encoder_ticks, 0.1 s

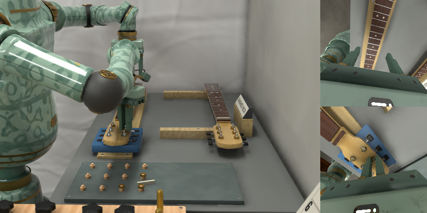R joints 74 15 -83 110 -152 121 169, 365 -7 54, 0 0 -100, 88 -47 0, 12. L joints 80 76 -71 134 128 -116 6, 343 314 141, 0 0 -100, 100 0 0, 75. Torso joints 339. Base. Camera 502 -1183 469, -3 96 -29, 100 3 -1
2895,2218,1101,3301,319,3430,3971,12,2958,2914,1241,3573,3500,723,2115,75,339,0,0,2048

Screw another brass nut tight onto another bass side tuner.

2895,2218,1100,3305,315,3428,3975,0,2957,2914,1241,3573,3500,723,2115,75,339,0,0,2048
